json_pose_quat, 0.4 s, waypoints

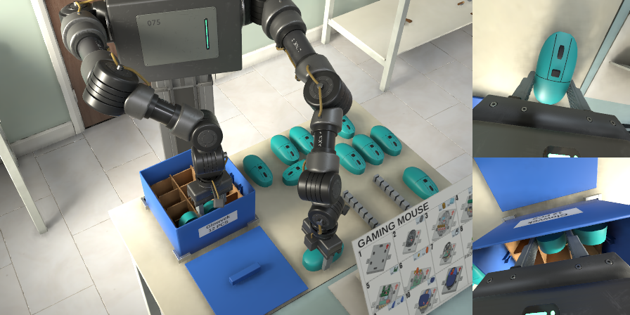R 508 18 926, -2 -1 -100, 36 -93 0, 54. L 654 284 838, 0 0 -100, 94 35 0, 60. Base. Camera 1390 -48 2078, -67 11 -73, 18 98 -2
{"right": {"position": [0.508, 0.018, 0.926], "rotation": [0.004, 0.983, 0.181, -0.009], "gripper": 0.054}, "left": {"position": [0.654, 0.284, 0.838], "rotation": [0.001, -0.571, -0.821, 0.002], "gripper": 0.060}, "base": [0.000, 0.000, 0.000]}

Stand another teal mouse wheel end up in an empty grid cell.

{"right": {"gripper": 0.069}, "left": {"position": [0.654, 0.284, 0.839], "rotation": [0.000, -0.571, -0.821, 0.000], "gripper": 0.050}}
